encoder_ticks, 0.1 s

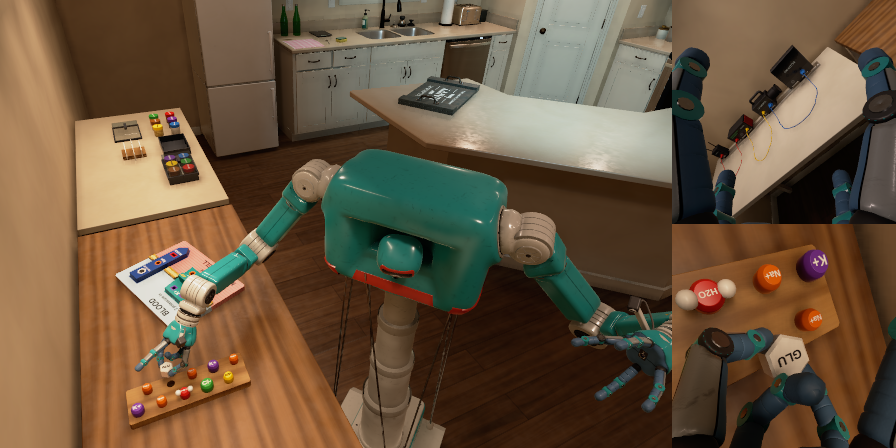R joints 3 33 2 103 25 -67 106, 486 -457 931, 63 -9 -77, -15 -99 -1, 26, tips 0 -20 123, 94 0 110, 0 19 122, 17 0 79. L joints -14 37 61 123 -63 82 -129, 290 462 1253, 75 -65 -14, -66 -75 -3, 126, tips 0 73 123, 73 0 123, 0 -73 123, -73 0 123. Torso joints 585. Base. Camera 962 237 1904, -74 -35 -57, -45 89 3
2085,2424,2076,3222,2327,1284,3252,26,0,-20,123,94,0,110,0,19,122,17,0,79,1893,2470,2747,3449,1327,2986,585,126,0,73,123,73,0,123,0,-73,123,-73,0,123,585,0,0,2048

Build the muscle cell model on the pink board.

2049,2436,2129,3266,2320,1248,3289,11,0,-15,121,94,0,110,0,10,118,17,0,80,1893,2470,2747,3449,1327,2986,586,126,0,73,123,73,0,123,0,-73,123,-73,0,123,585,0,0,2048
